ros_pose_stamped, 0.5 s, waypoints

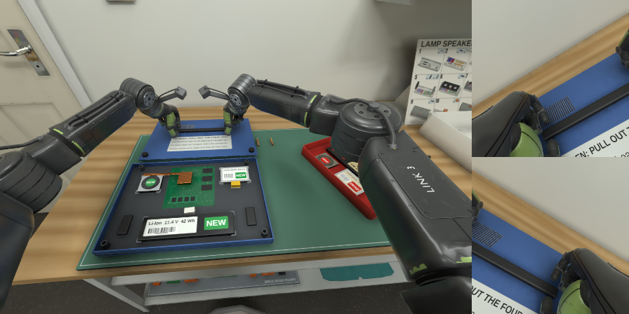R 687 -47 794, -3 18 -98, 100 -6 -4, 15, tips 17 25 107, 17 68 108, 6 43 74, -10 40 66, -22 39 60. L 695 127 795, -4 -17 -98, -100 6 3, 16, tips 17 -25 106, 17 -69 107, 6 -44 73, -10 -41 65, -21 -39 59. Base. Head -7 43. Camera 106 -10 1205, 72 -9 -68, -12 -99 0
right_pose: {position: {x: 0.6871, y: -0.0470, z: 0.7936}, orientation: {x: -0.726, y: -0.682, z: -0.049, w: 0.075}}
right_gripper: {position: 0.0155}
right_thumb: {thumb_x: 0.0174, thumb_y: 0.0250, thumb_z: 0.1067}
right_index: {index_x: 0.0174, index_y: 0.0679, index_z: 0.1080}
right_middle: {middle_x: 0.0058, middle_y: 0.0431, middle_z: 0.0741}
right_ring: {ring_x: -0.0097, ring_y: 0.0403, ring_z: 0.0665}
right_little: {little_x: -0.0216, little_y: 0.0391, little_z: 0.0599}
left_pose: {position: {x: 0.6951, y: 0.1266, z: 0.7952}, orientation: {x: 0.685, y: -0.723, z: 0.048, w: 0.074}}
left_gripper: {position: 0.0158}
left_thumb: {thumb_x: 0.0167, thumb_y: -0.0255, thumb_z: 0.1056}
left_index: {index_x: 0.0172, index_y: -0.0688, index_z: 0.1067}
left_middle: {middle_x: 0.0063, middle_y: -0.0437, middle_z: 0.0729}
left_ring: {ring_x: -0.0097, ring_y: -0.0406, ring_z: 0.0650}
left_little: {little_x: -0.0213, little_y: -0.0395, little_z: 0.0588}
base: {forward: 0.0000, left: 0.0000, turn_left: 0.000}
head: {pan: -0.124, tilt: 0.751}

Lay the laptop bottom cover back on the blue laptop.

right_pose: {position: {x: 0.6873, y: -0.0467, z: 0.7914}, orientation: {x: -0.726, y: -0.682, z: -0.049, w: 0.075}}
right_gripper: {position: 0.0156}
right_thumb: {thumb_x: 0.0174, thumb_y: 0.0249, thumb_z: 0.1067}
right_index: {index_x: 0.0173, index_y: 0.0680, index_z: 0.1081}
right_middle: {middle_x: 0.0058, middle_y: 0.0431, middle_z: 0.0742}
right_ring: {ring_x: -0.0097, ring_y: 0.0403, ring_z: 0.0666}
right_little: {little_x: -0.0214, little_y: 0.0391, little_z: 0.0600}
left_pose: {position: {x: 0.6946, y: 0.1264, z: 0.7925}, orientation: {x: 0.685, y: -0.723, z: 0.049, w: 0.072}}
left_gripper: {position: 0.0155}
left_thumb: {thumb_x: 0.0170, thumb_y: -0.0261, thumb_z: 0.1060}
left_index: {index_x: 0.0165, index_y: -0.0683, index_z: 0.1071}
left_middle: {middle_x: 0.0063, middle_y: -0.0436, middle_z: 0.0737}
left_ring: {ring_x: -0.0097, ring_y: -0.0406, ring_z: 0.0658}
left_little: {little_x: -0.0214, little_y: -0.0392, little_z: 0.0594}
